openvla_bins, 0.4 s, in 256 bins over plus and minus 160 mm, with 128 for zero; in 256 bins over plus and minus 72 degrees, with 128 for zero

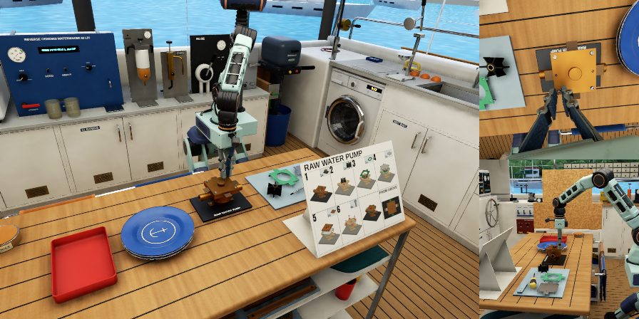R -52 47 1171, -5 87 49, -80 27 -54, 13. Base. Camera 745, 5 -86 -50

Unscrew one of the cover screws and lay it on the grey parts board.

128 130 129 125 188 162 24 128 128 128
